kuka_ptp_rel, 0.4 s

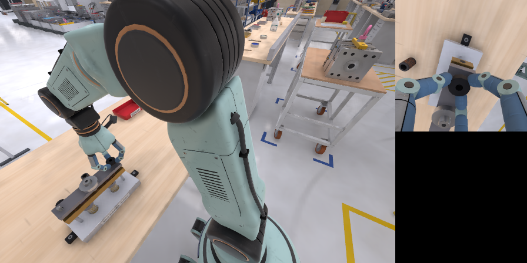R joints 3 3 106 1 60 -166, 406 -22 1026, 0 0 -100, -95 30 0, 25, tips 0 -23 146, 16 10 145, -17 10 145. Torso joints 216. Base. Head -66 45. Camera 8 135 1467, 29 -65 -70, -92 -40 0

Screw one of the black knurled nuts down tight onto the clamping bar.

PTP_REL {A1 -0.08, A2 0.14, A3 0.34, A4 -0.01, A5 -0.49, A6 1.07}
GRIP(9.5)
SET_thumb({thumb_x 0.0, thumb_y 5.2, thumb_z -2.1})
SET_index({index_x -4.4, index_y -4.5, index_z -3.7})
SET_middle({middle_x 5.8, middle_y -3.5, middle_z -4.1})
